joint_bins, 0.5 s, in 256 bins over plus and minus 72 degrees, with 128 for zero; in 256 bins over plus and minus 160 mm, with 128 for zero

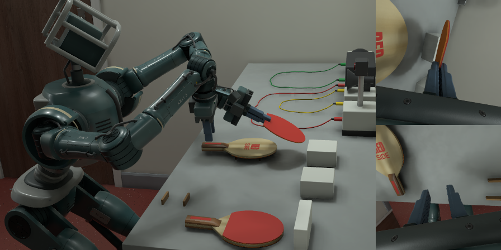R joints 98 30 -67 87 105 -104 58, 470 -91 154, -2 26 -97, 9 -96 -26, 30. L joints 119 30 -114 109 -134 69 7, 594 111 123, 88 5 -47, 47 3 88, 2. Torso joints 173. Base. Camera 871 -1484 723, -30 89 -35, 95 29 -7

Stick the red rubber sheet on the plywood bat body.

128 128 128 128 128 128 128 69 133 134 128 159 126 148 146 1 128 128 128 128
